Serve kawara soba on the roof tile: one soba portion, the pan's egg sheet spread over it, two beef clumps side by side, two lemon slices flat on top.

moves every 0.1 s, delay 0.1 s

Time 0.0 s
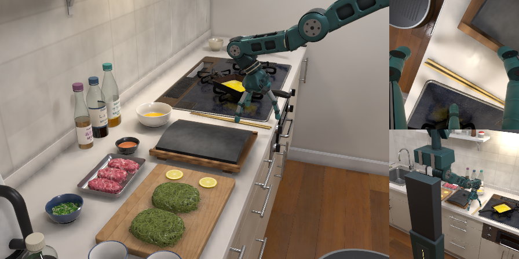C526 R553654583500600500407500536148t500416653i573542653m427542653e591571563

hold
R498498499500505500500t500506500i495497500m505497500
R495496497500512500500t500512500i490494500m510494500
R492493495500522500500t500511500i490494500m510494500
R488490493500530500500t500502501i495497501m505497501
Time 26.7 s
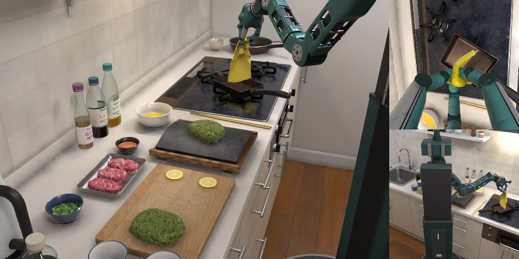C526 R548606654483589542554544428003t500492654i509505652m490506653e589591561

hold
hold
hold
hold
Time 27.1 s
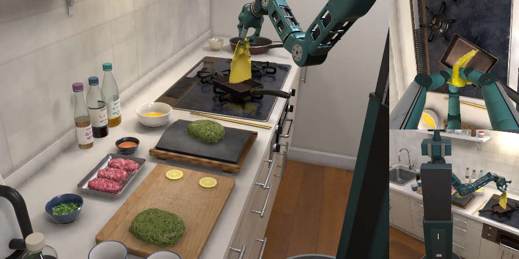C526 R548606654483589542554544428003t500492654i509505652m490506653e589591561

hold
hold
hold
hold
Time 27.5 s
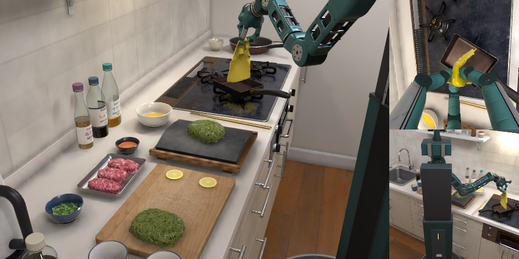C526 R548606654483589542554544428003t500492654i509505652m490506653e589591561

hold
hold
hold
hold
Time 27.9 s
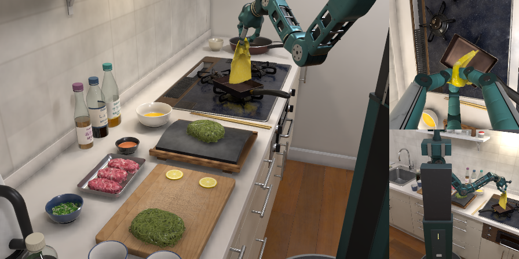C526 R548606654483589542554544428003t500492654i509505652m490506653e589591561

hold
hold
hold
R497495494497498498500
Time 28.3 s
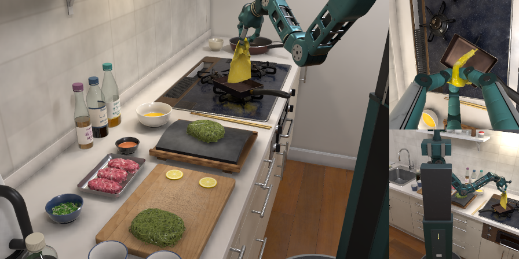C526 R548606654483589542554544428003t500492654i509505652m490506653e589591561

R494490489494496496500
R490483482491493493500
R489481477488491491500
R486479473487489491500
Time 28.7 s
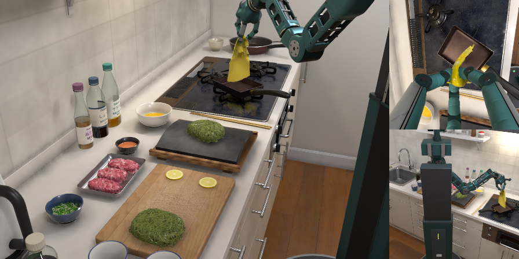C526 R545601647487595530563531429003t500492654i509505652m490506653e585586566

R485481470487487491500
R484483466488486492500
R482485463489485493500
R480488459490484494500
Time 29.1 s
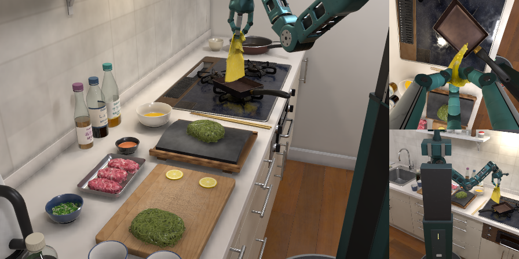C526 R539594633495599512579512439003t500492654i509505652m490506653e579580570

R478492456491482495500
R477495453493481496500
R477498452495481497500
R476500450496481498500
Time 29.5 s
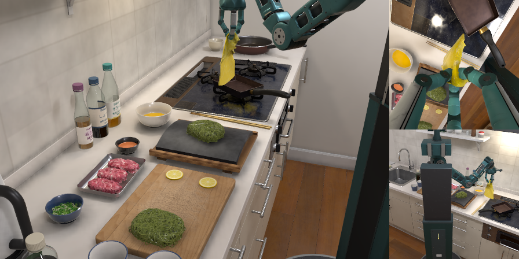C526 R531592617499600503591502458003t500492654i509505652m490506653e574579568

R476501449497480499500
R476502449498480500500
R477503449499480501500
R477504449499480501500
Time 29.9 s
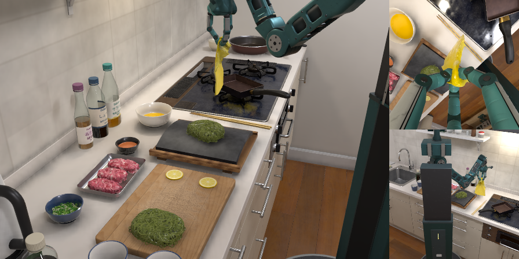C526 R521593596500600500599500485003t500492654i509505652m490506653e568582560

R477504449499480501500
R477504450500481502500
R478503450500481502500
R479503451500480502500
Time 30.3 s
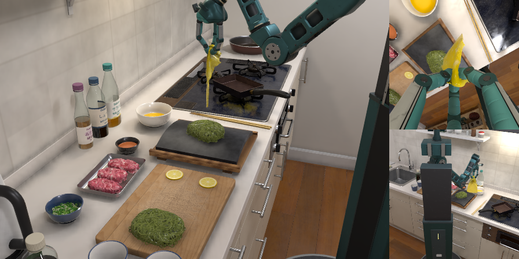C526 R510594573498600500599502516003t500492654i509505652m491505653e563587548

R480503452501480502500
R481503453501480503500
R482501454501481503500
R483501456502482503500
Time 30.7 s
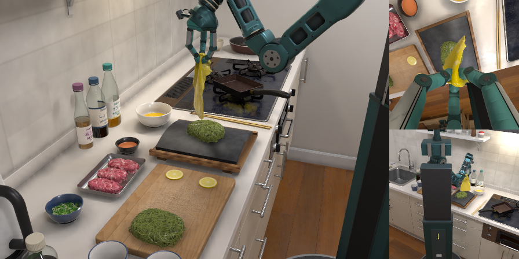C526 R502595554494600501590505543003t500492654i509505652m491505652e559588540

R485501459502483503500
R489501468502486503500
R492500478501490502500
R496500490500495501500
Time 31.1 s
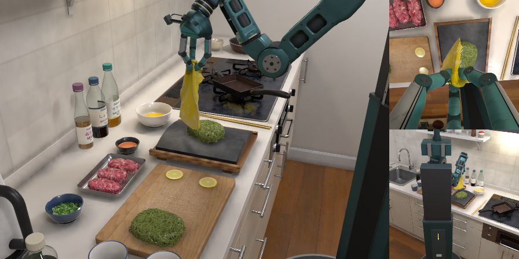C526 R497596540491600503579506560003t500492654i509505652m491505652e557589533

R498499497
hold
hold
hold
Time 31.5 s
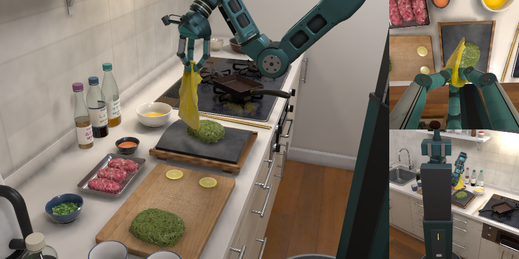C526 R496596539490600502578506562003t500492654i509505652m491505652e557589533

hold
hold
hold
hold
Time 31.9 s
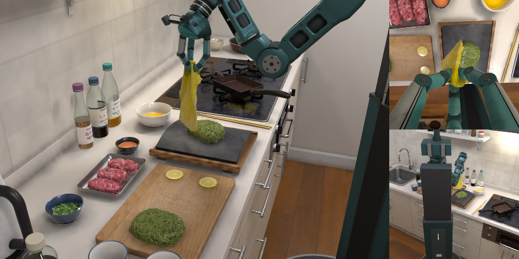C526 R496596539490600502579506562003t500492654i509505652m491505652e557589533

hold
hold
hold
R499501500499501498500
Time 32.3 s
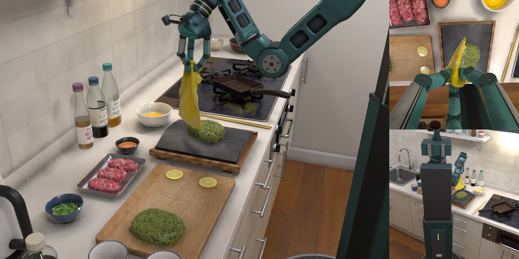C526 R496596539490600502579506562003t500492654i509505652m491505652e557589533

R498501501498503495500
R496502502498504494500
R496502502498504495500
R500500502500501499500
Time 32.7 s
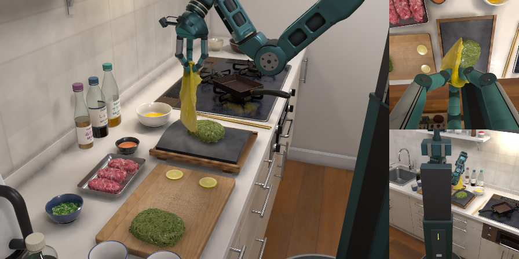C526 R495597540497600500582502558003t500492654i509505652m491505652e554587533

R505498501502498504500
R506498501502496506500
R505500501502497506500
R503509501
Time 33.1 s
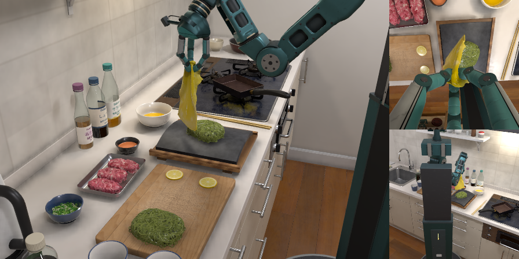C526 R497596540491600502579506561003t500492654i509505652m491505652e557589533

R501519501
R501526501500500499500
R503527502500500499500
R506526504500500499500
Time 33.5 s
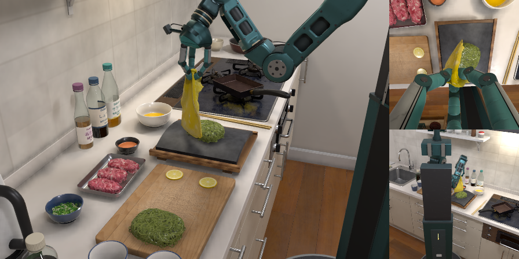C526 R497606541491600502579506561003t500492654i509505652m491505652e562593531

R509524506500500499500
R511523508
R512523510
R513522511500500499500
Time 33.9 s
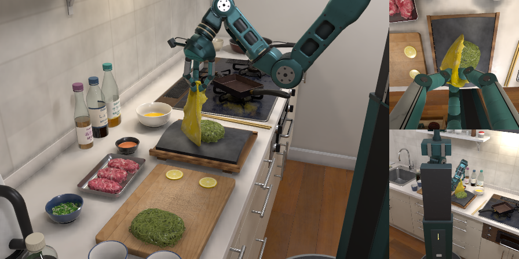C526 R502615544492600502579505561003t500492654i509505652m491505652e569597531

R514521511
R515520511
R515519512
R516519512
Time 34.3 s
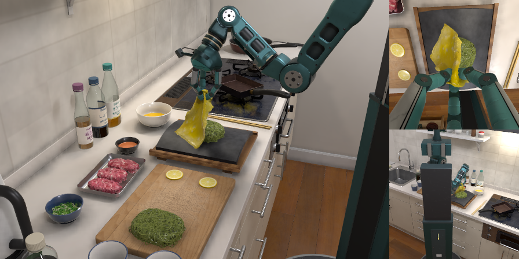C526 R508624549493600502579504561003t500492654i509505652m491505652e576600530

R517519512
R517518512
R516517513501500499500
R517516514
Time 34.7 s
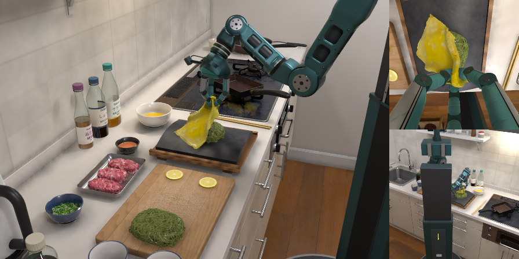C526 R514631554493600502579504561003t500492654i509505652m491505652e582603530

R517515514
R517516513
R515516511501500500500
R510515507
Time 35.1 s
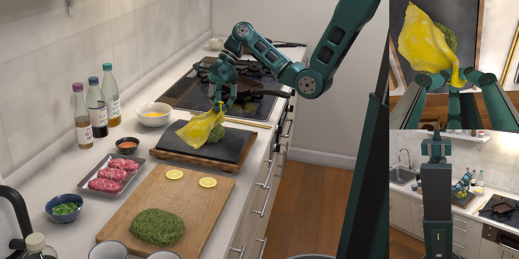C526 R521638559493600503579503561003t500492654i509505652m491505652e587604529

R505515503
R500515501
R497515498
R494512495500500501500
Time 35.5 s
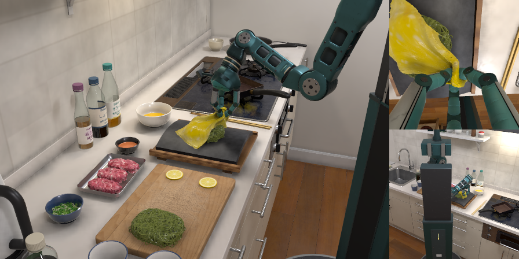C526 R522644560494600503579503561003t500492654i509505652m491505652e589605528

R493509494
R495505495
hold
hold
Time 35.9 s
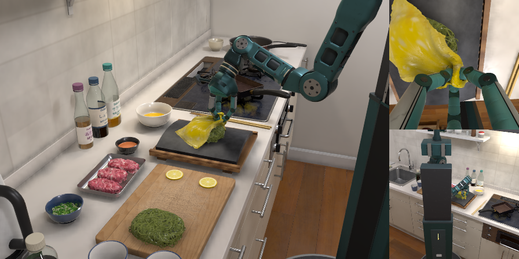C526 R520647558493600503579504561003t500492654i509505652m491505652e589605527

hold
R500498500t500509495i492495495m508495495
R500496500t500494498i504502498m497502498
R499495500t500479499i517510500m484509500
R499495500t500476499i521512501m479512501
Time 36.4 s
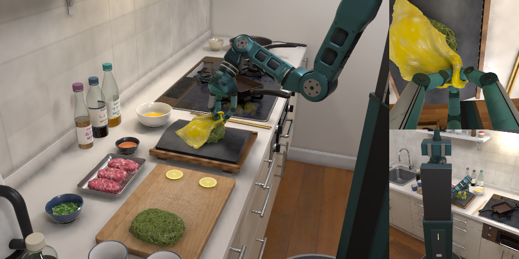C526 R520645558493600503579504561014t500485652i513508651m487508651e588605527

R500495500t500480500
R501494500
R501486500
R500475500
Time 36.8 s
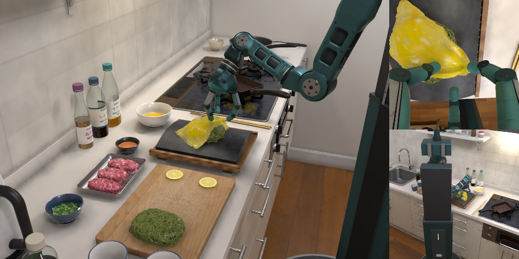C526 R520643558493600503579504561052t500465652i529517652m470517653e588605528

R497463500500501499500
R492455499499502498500
R480456496498505497500
R467461494497508495500
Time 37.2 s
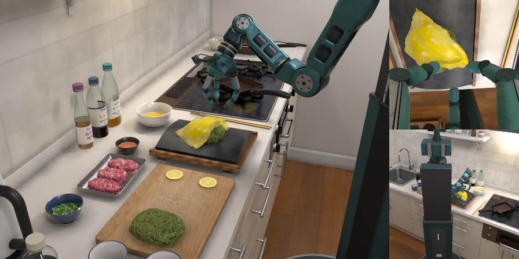C526 R516626557495600503581503558053t500465652i530517652m470517653e580601533

R458467492497510495500
R453471491498511497500
R452475490499511499500
R451476489500511500500
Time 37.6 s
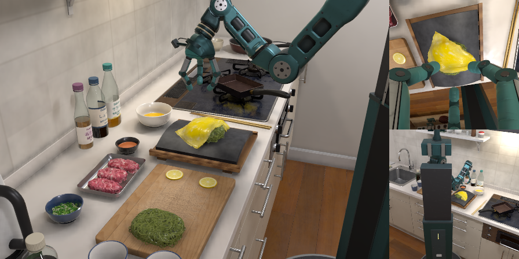C526 R498613554500600500589500546053t500465652i530517652m470517653e563592536

R453477490500511501500
R456480491500510501500
R466485493500508501500
R476489495500506501500
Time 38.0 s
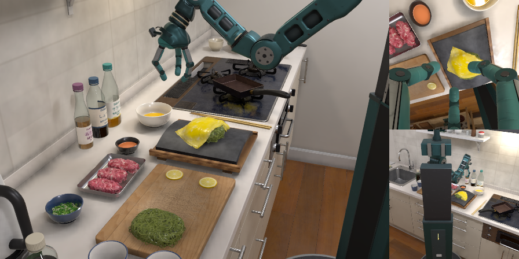C526 R482606550500600499594500534053t500465652i530517652m470517653e552584536

R488494498
hold
hold
hold
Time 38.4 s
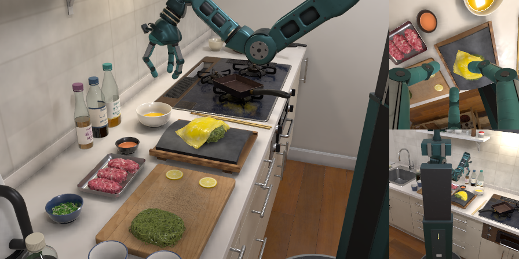C526 R477604549500600499595501530053t500465652i530517652m470517653e548580535

hold
Rt500493502i506504502m494504502
Rt500479504i520512504m480512504
Rt500463502i534519502m467519502
Rt500463499i535520498m465520498
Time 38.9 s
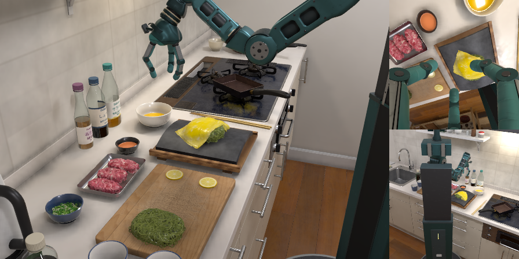C526 R477604550499600499595501530071t500456655i538522655m462522655e548580535

Rt500474496i524514496m476514496
Rt500487497
hold
hold
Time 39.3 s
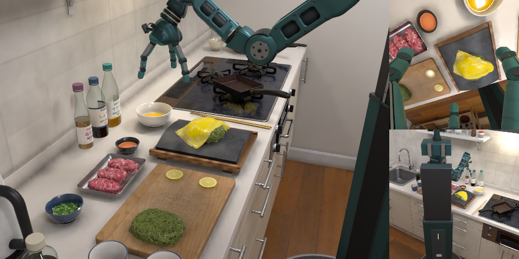C526 R477604550499600499595501530148t500417653i572542653m428542653e548580535

hold
hold
B496500506
B489500517
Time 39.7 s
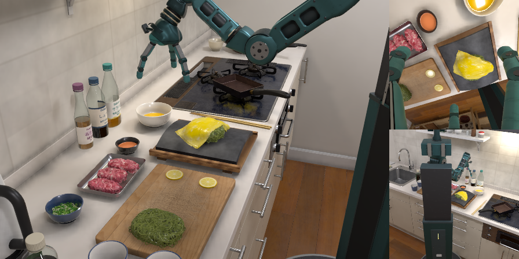C526 R477604549499600499595501530148t500416653i573542653m427542653e548580535

B481499530
R503498499 B474499542
B467498552
R502499499 B460498562
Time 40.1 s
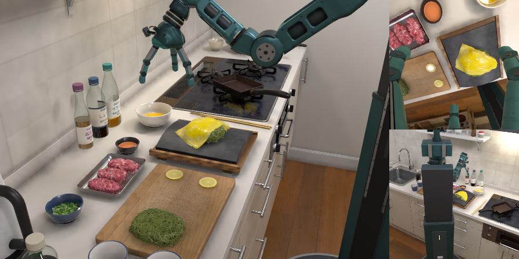C526 R481604540500600499593501537148t500416653i573542653m427542653e553580531

R501499499 B455497570
B451497576
R501499500 B449496580
B448496582
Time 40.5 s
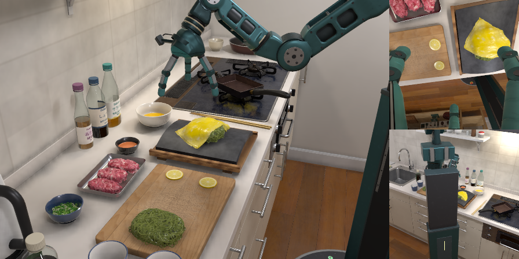C526 R500604513500600499582501557148t500416653i573542653m427542653e574580519

B448496582
B449496579
B451496576
B455497570
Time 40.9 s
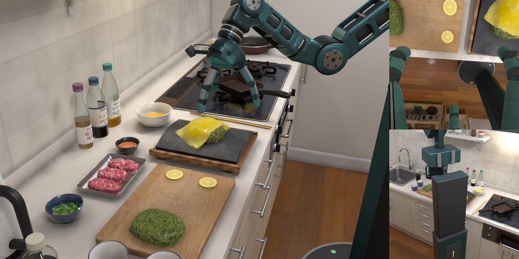C526 R525604490500600499567501574148t500416653i573542653m427542653e595580513

B461497561
B467498552
R498501500 B473498541
B480499528
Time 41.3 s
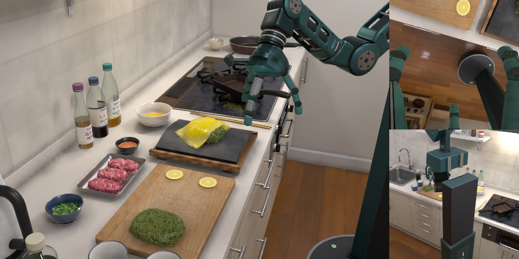C526 R544603479500600499554501584148t500416653i573542653m427542653e607580512

R498501500 B489499517
R498501501 B498499507
B507499503
B517499504
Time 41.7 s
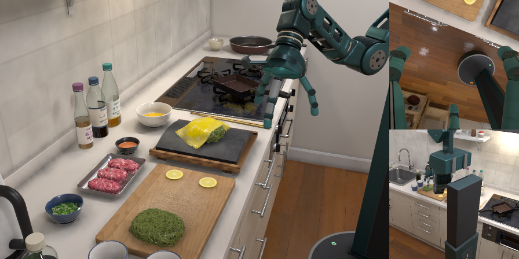C526 R551603477500600499550501587148t500416653i573542653m427542653e611580513

R498502497 B528500508
B538500512
B547500514
B555501513
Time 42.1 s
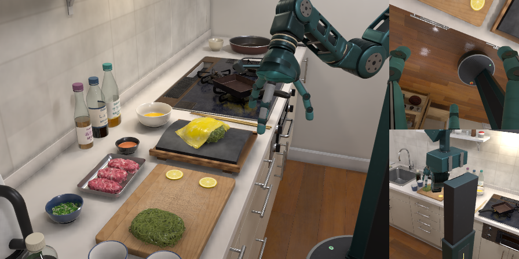C526 R544604465500600499549501587148t500416653i573542653m427542653e604580500

B562501515
B567501514
B570501514
B572501515
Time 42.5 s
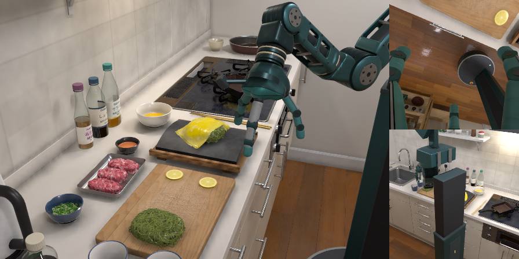C526 R532604439500600499546501589148t500416653i573542653m427542653e590580475

B573502515
B572502514
B569502512
B565501510
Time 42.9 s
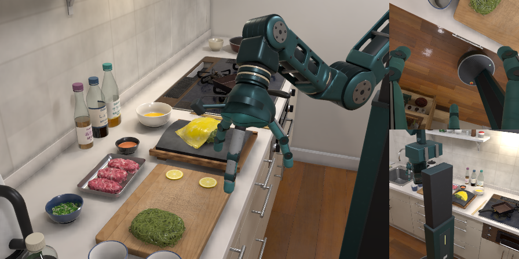C526 R520604408500600499542501591148t500416653i573542653m427542653e577580448

B560501509
B553501509
B545501507
B536501505
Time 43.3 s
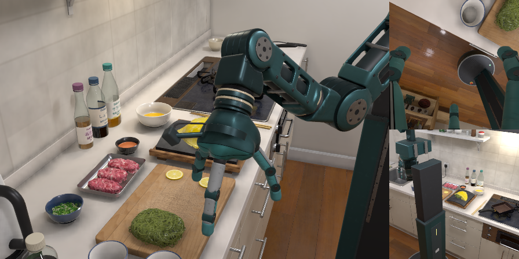C526 R511604384500600499540500592148t500416653i573542653m427542653e567580426

B525501503
B514501501
B506501498
B502501492
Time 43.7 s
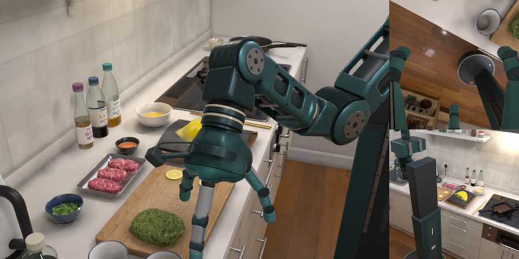C526 R507604374500600500539500592148t500416653i573542653m427542653e564580420

B504501483
B507500472
R498501499 B510500462
B512500453
